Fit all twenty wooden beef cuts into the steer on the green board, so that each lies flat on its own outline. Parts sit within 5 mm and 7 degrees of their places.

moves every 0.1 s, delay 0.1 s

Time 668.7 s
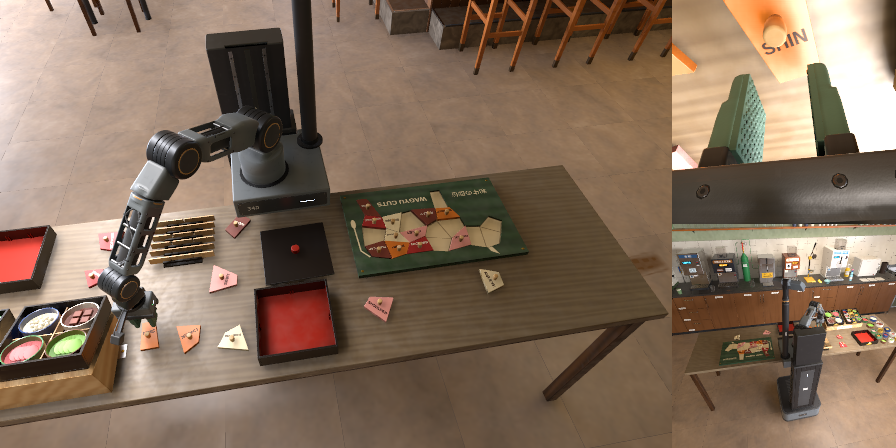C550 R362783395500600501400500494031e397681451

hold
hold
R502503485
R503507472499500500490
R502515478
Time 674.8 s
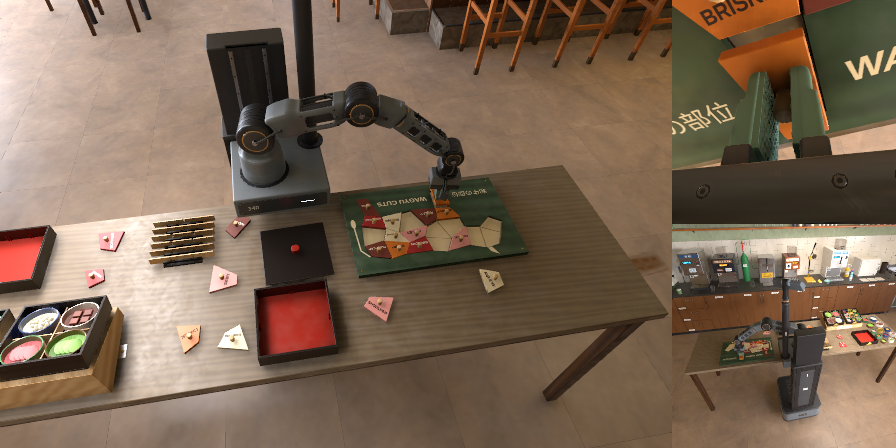C550 R584784512500600500400500505012e511690513

hold
R501499499503500496500
R501500499506500492500
R500501499505501494500
R500504500
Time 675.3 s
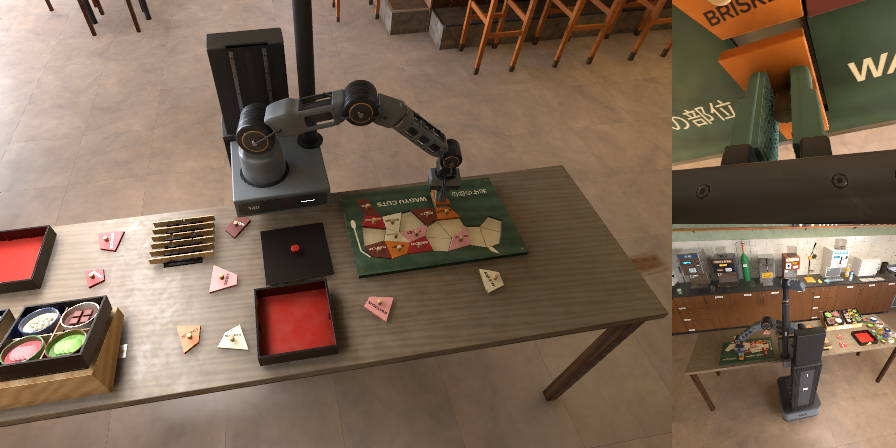C550 R584784512506600504400506505012e511687511

R500506500
R499504499
R498502498
R498502498498500503500
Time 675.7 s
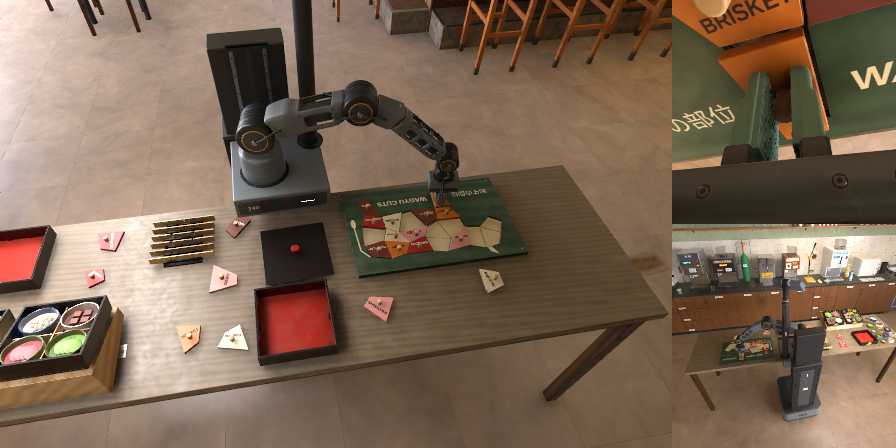C550 R584786512508600506400507506012e511687511

R500503499495500507500
R501503500494500507500
hold
R500501500
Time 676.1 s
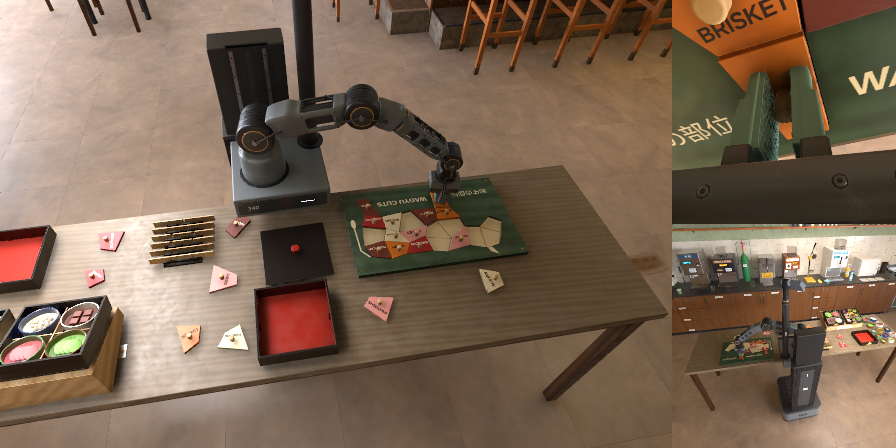C550 R584787511500600501400500506012e512692512

R500502501
R500503501
hold
hold
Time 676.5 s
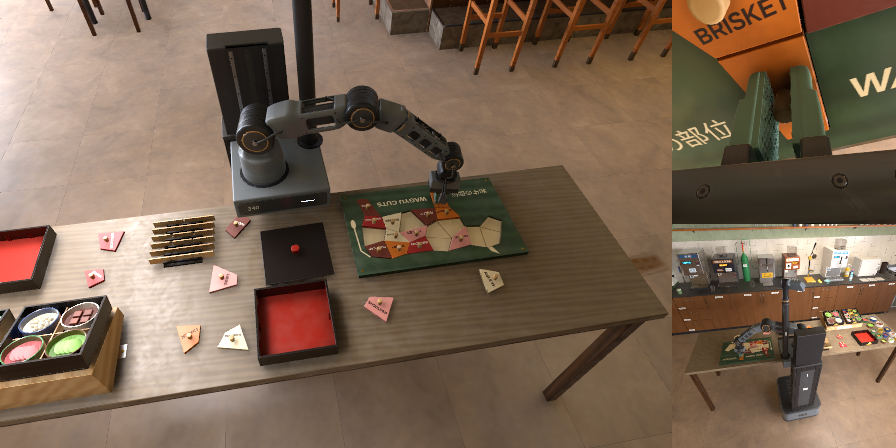C550 R584788512500600500400500506012e512693512

R500499500
R500499500500500500510
R500499500500500500508
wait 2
R500498500500500500511
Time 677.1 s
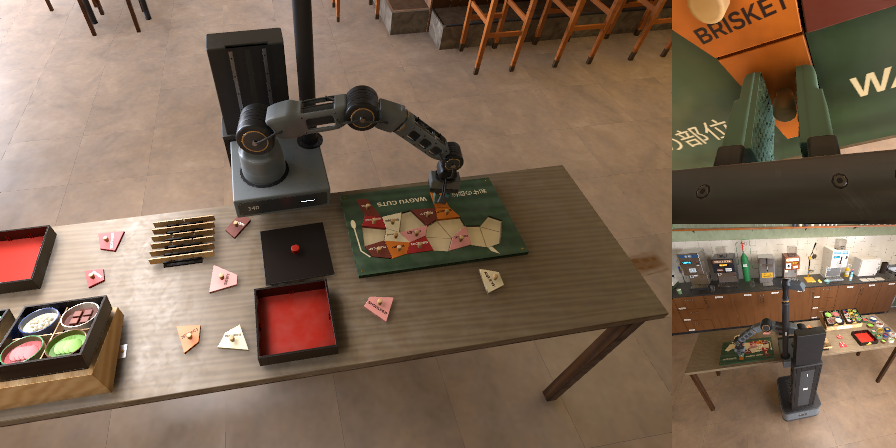C550 R584788512500600500400500506020e512693512

R500488499
R499476498
R494468489
R488468478
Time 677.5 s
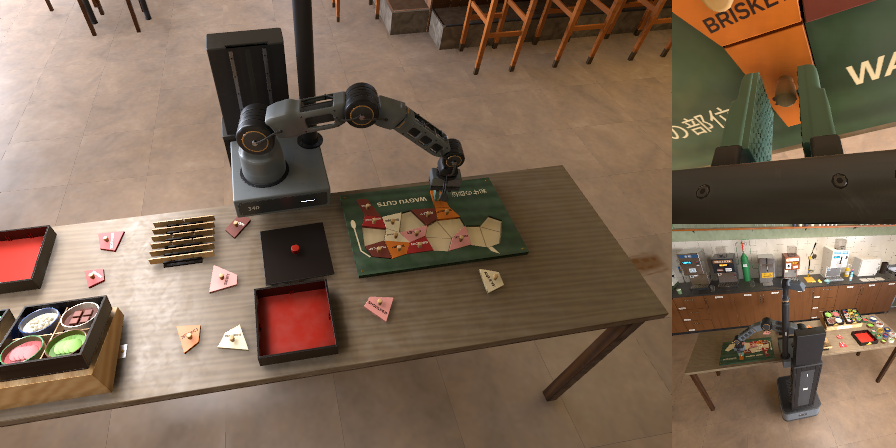C550 R584782511500600500400500506020e511689512

R479474462
R471482449500501500500
R464491443500502500500
R460497443500502500500
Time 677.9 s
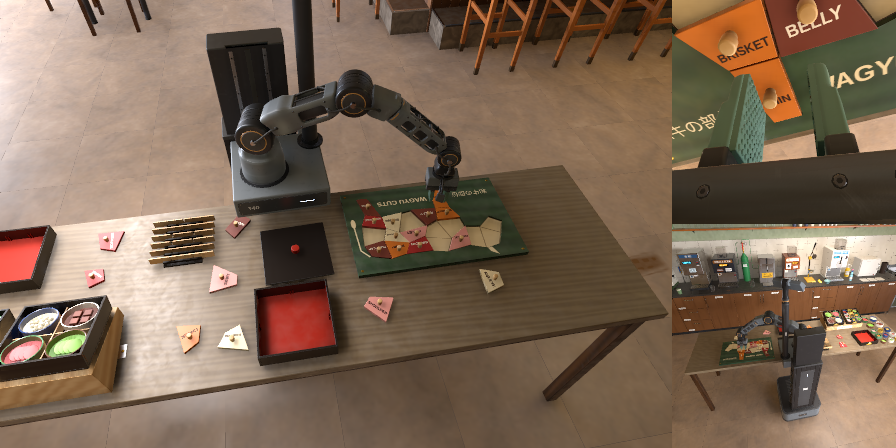C550 R576772497500600500400500506031e505675505

R457499446500502501500
R454499448500503501500
R451500450500503500500
R449500452500503500500
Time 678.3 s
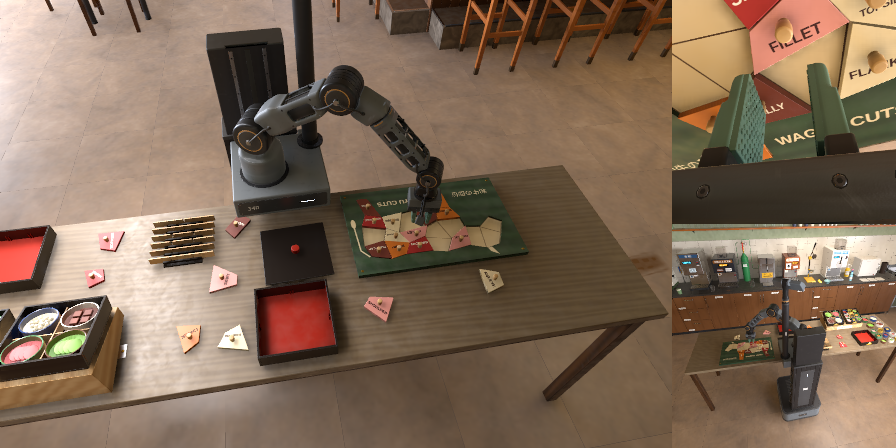C550 R557771473500600500400500510031e496665493

R447500454500504501500
R445500457499504501500
R443500459499504500500
R441500462500505500500
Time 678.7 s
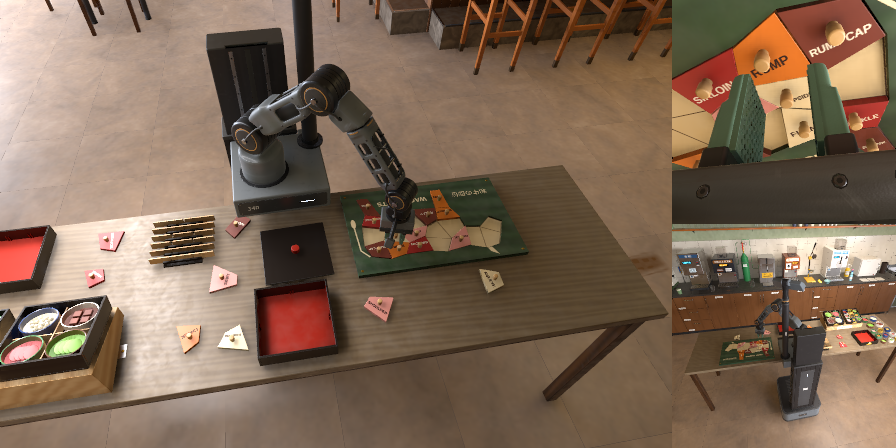C550 R535771454500600500401500515031e486658483

R440500465500506501500
R439500467500506501500
R437500470500505500500
R435500472500506500500
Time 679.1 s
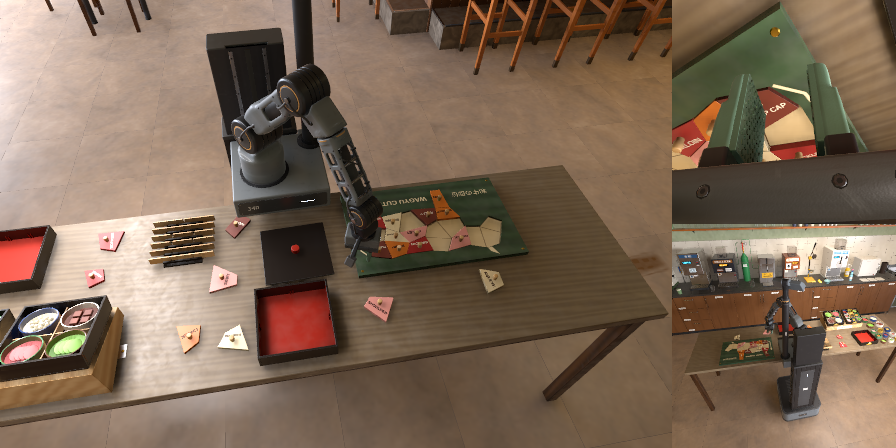C550 R509771439500600501403500523031e473653475

R434500475499507501500
R434500478499507501500
R433500481500507501500
R432500483500507501500
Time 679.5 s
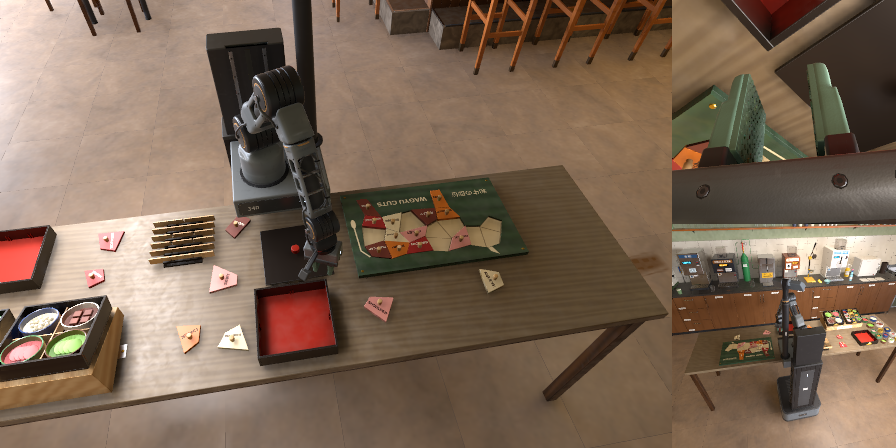C550 R481771428501600500405500532031e459650469

R431500487500508501500
R431500490500508500500
R430500492500508500500
R430500494500508501500
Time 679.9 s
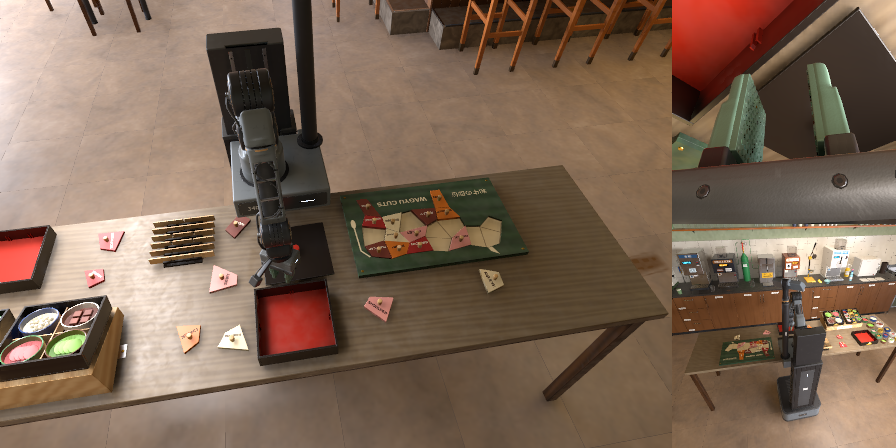C550 R452771423501600500409501542031e444648466

R430500498500508501500
R430500500499508501500
R429500503499508501500
R430500506500507501500
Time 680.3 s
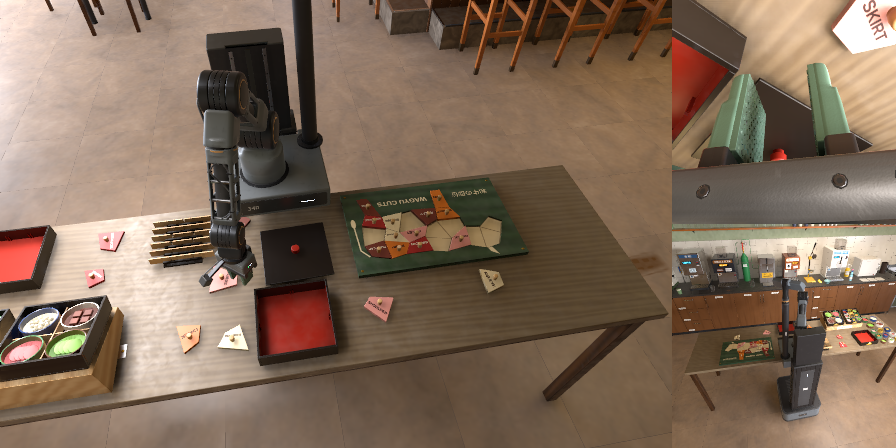C550 R422771422501600500415501553031e429648466

R430501510500506501500
R430501512500506501500
R431500515500506501500
R432500518501506501500
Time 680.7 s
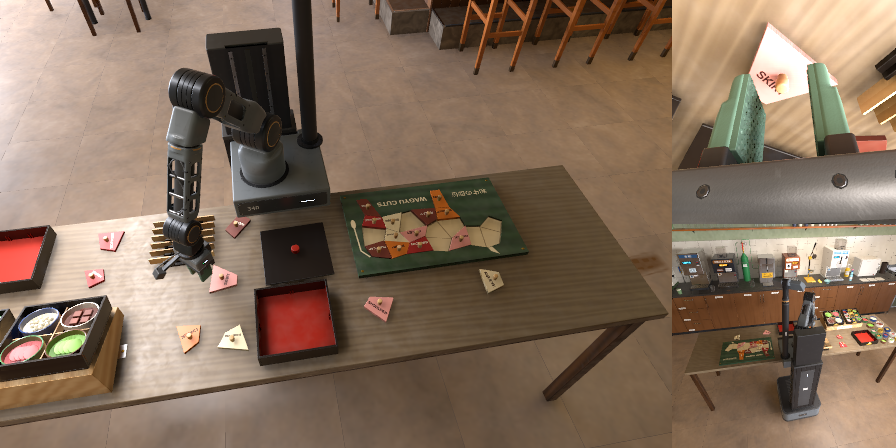C550 R393771427501600499420501561031e414650469

R433500522501505500500
R434500524500504500500
R435500528500504501500
R436501530500504501500
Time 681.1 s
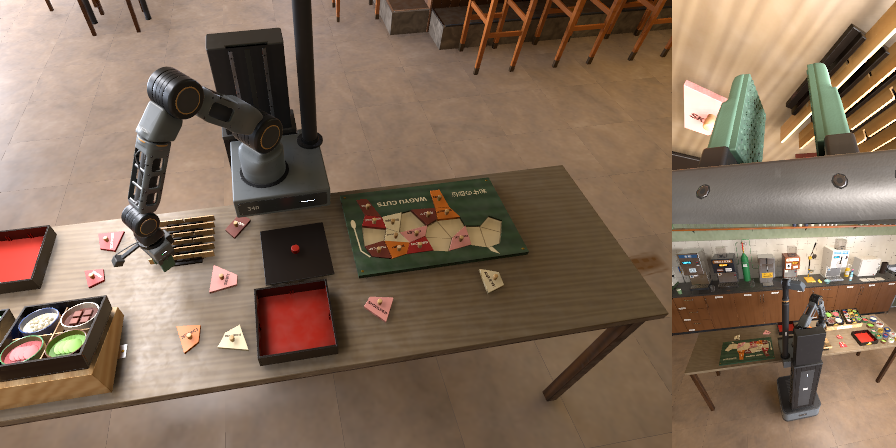C550 R365771436501600500425501566031e399653474

R438501534500504501500
R439500536500504501500
R441500539
R444501542501502500500
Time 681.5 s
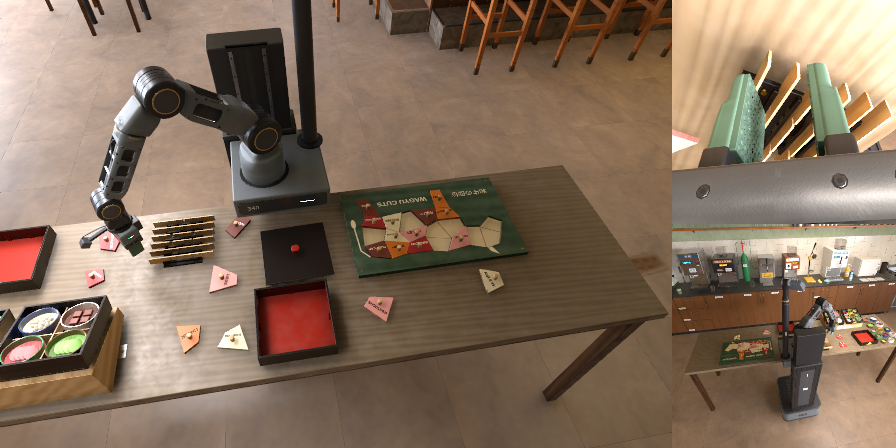C550 R339771451500600499429501571031e387658482

R448504544501502500500
R453509543500502501500
R464518536500502501500
R475525526
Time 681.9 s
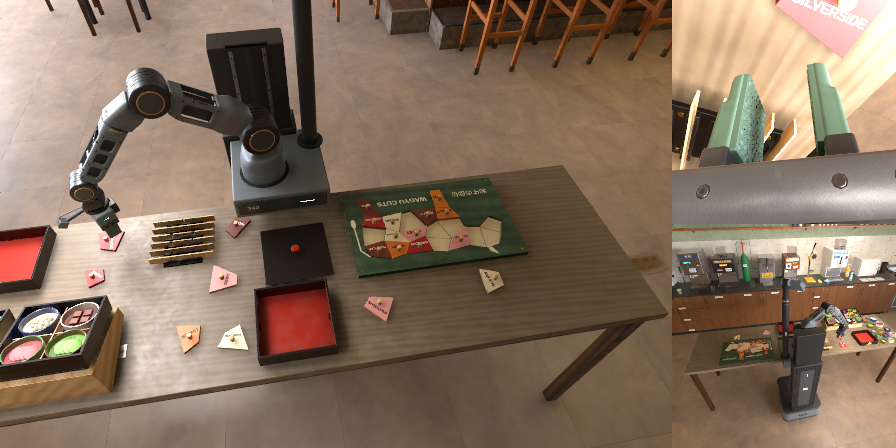C550 R317772469500600500431501573031e376665491

R486525513
R494520505
R499511501
hold
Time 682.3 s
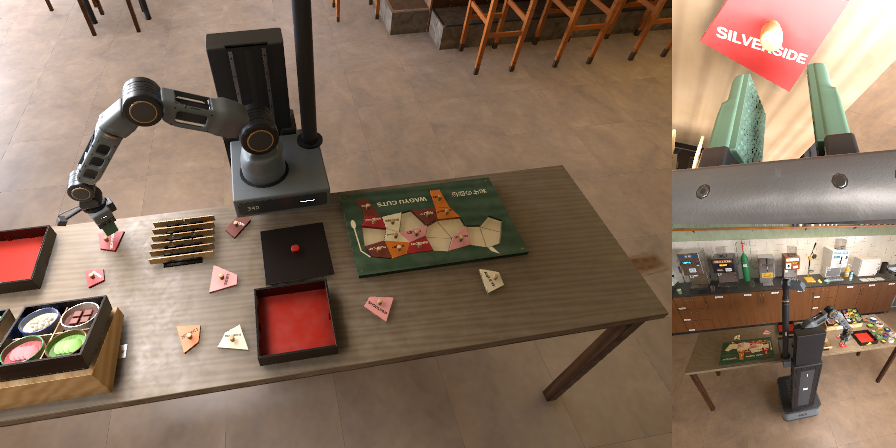C550 R310782477500600500432500573031e369674494

hold
hold
hold
R494507492
R488514485500501500490
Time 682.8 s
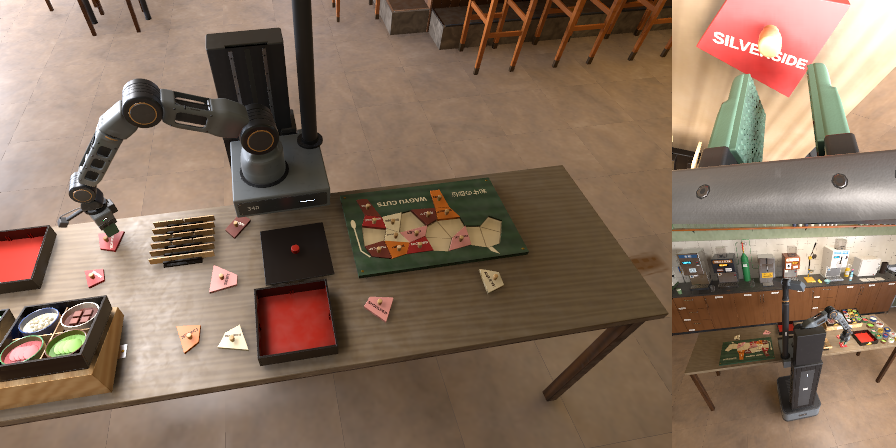C550 R310783477500600500432500573031e369674494

R488517485
R493514491
R497510497
R499507499
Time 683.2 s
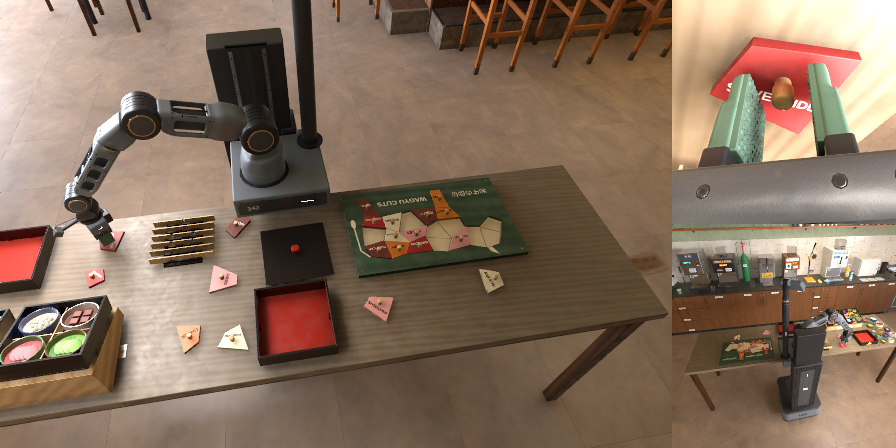C550 R306789472500600500433500574031e366682491

R500504500500500500476
hold
hold
R500499500
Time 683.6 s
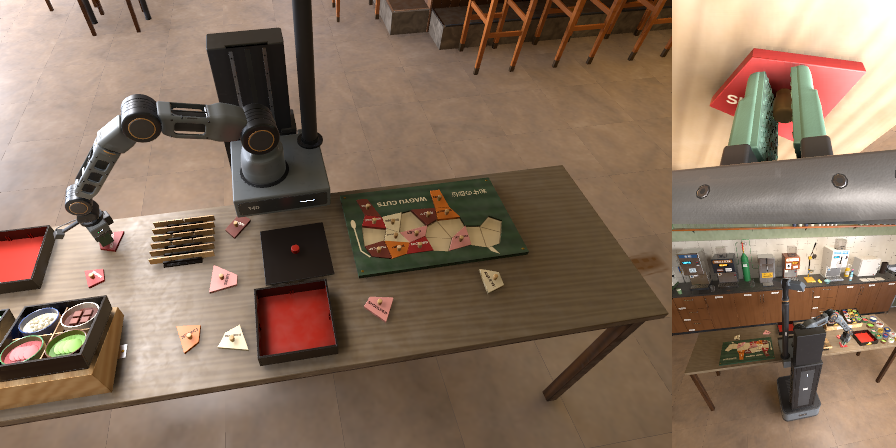C550 R306790471500600500433500574013e366684490

R500489500
R501475499
R504461492500499500500
R508455483500498500500
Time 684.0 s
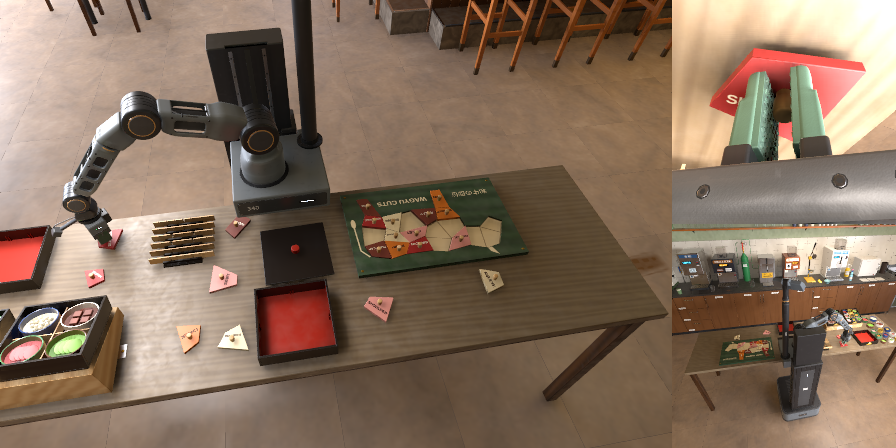C550 R306786471500600500433500574012e367680491

R516460469500497500500
R525471458500497499500
R532483449500496499500
R537492445500495500500
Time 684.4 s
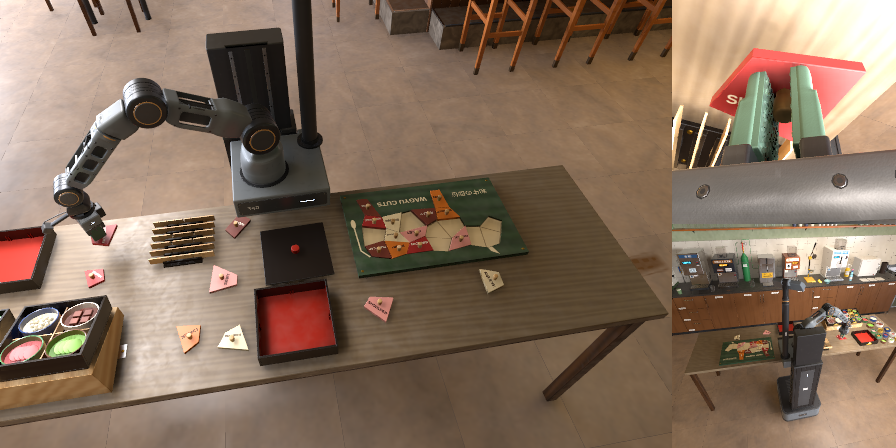C550 R312769459500600500430500571012e375669486

R542497445500494500500
R545500448500494500500
R548500450500493500500
R550500453500492500500
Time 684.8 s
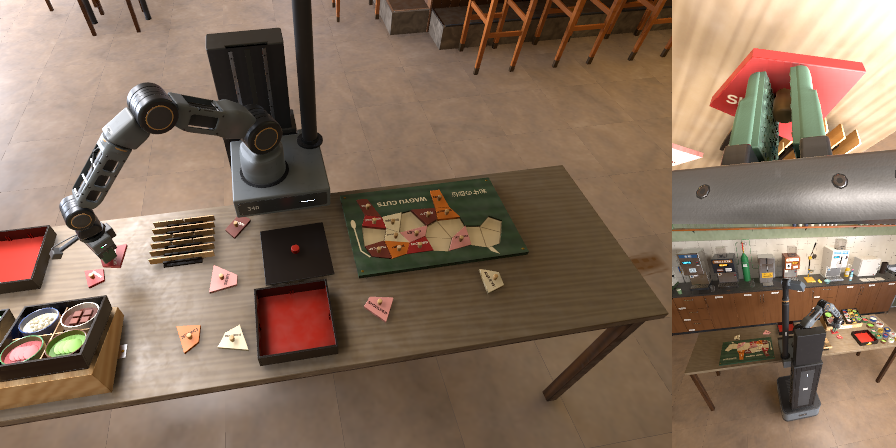C550 R330767436500600500424499566012e384666475

R553500456500491499500
R556500459499490499500
R558500463499489500500
R560500466500488500500
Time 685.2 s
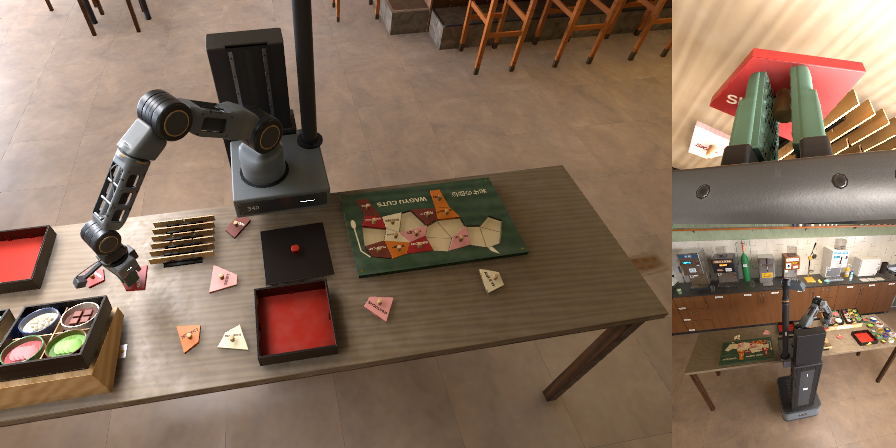C550 R352767417500600500417500555012e395663466

R562500470500487499500
R564500474500486499500
R565499478500485500500
R566500481500485500500
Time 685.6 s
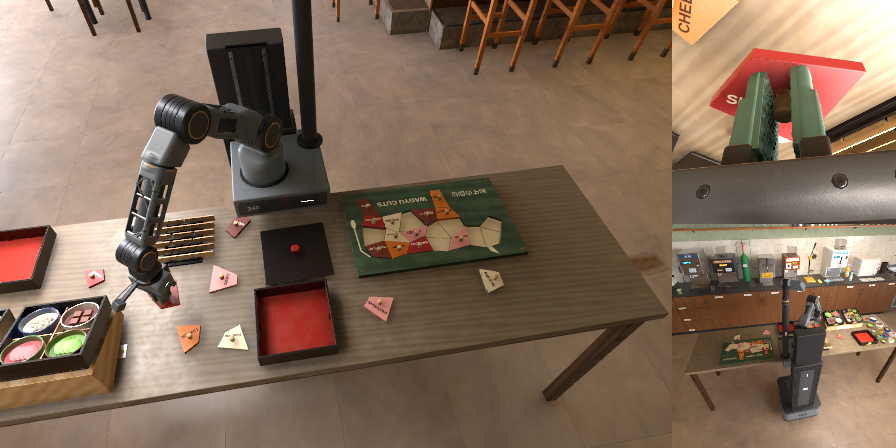C550 R378767403500600500408500538012e408661459

R567500485499484499500
R568500490500483499500
R568499494500482499500
R569500497500482500500
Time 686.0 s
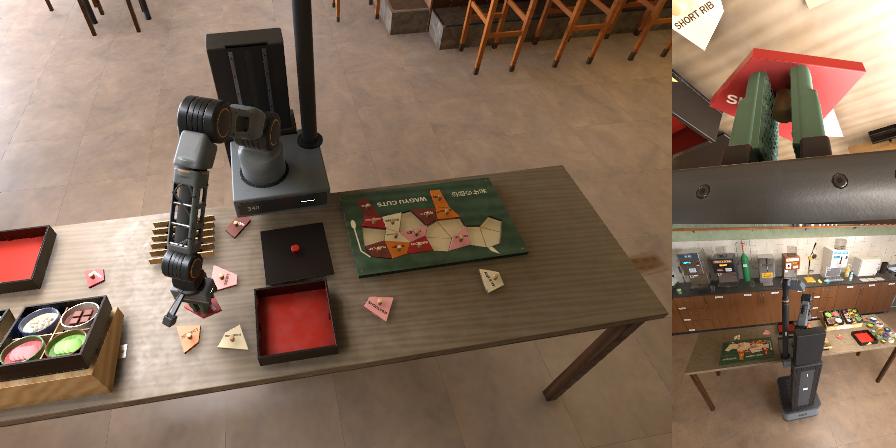C550 R407767397500600500401500516012e422659456

R568500503500482500500
R568500507500483499500
R568500512500484499500
R567499515500485499500
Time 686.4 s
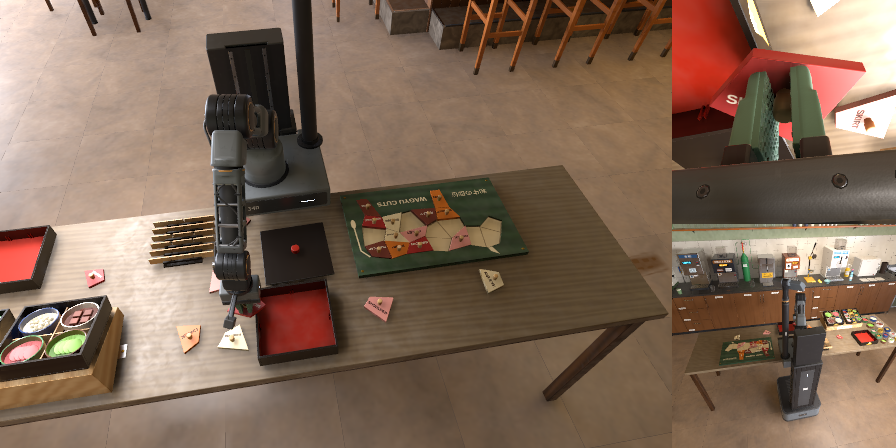C550 R436767397499600500401499490012e436657456

R566499520500485499500
R564500524500486500500
R562500529500487500500
R560500533500488499500
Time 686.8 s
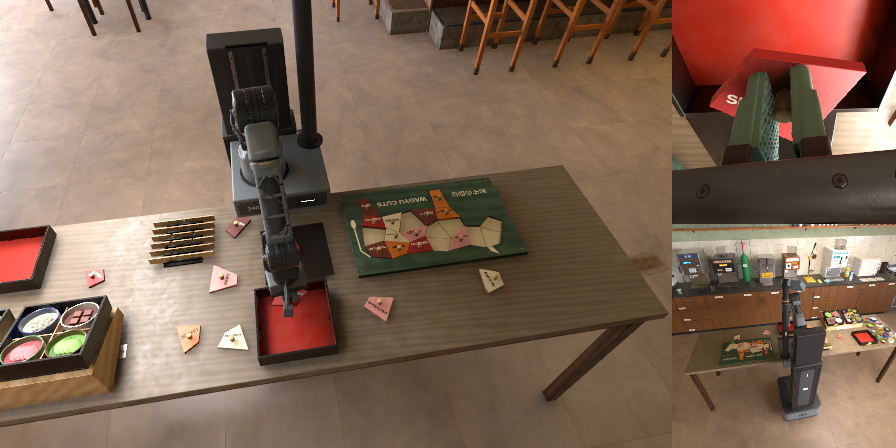C550 R465767405499600500405499469012e450655460

R558500537500489499500
R555500540501490500500
R552499544501491500500
R549499548500492499500
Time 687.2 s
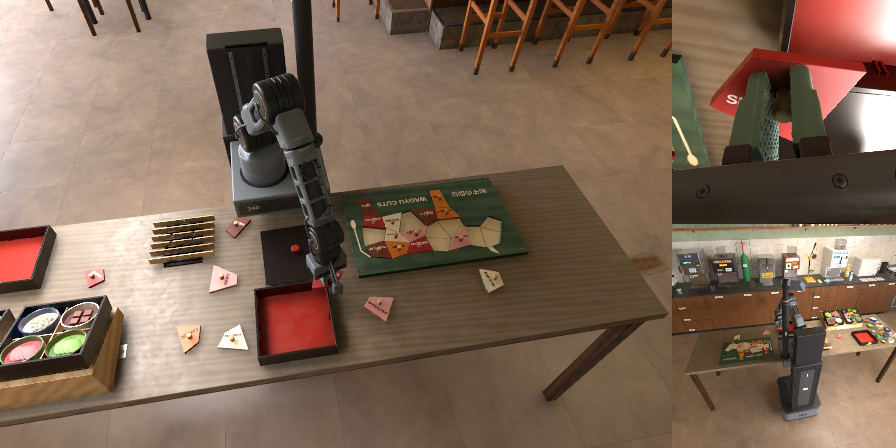C550 R490767421499600500412499453012e462653468

R545500552500492499500
R542500554500493500500
R538500557501494500500
R533502559501495499500
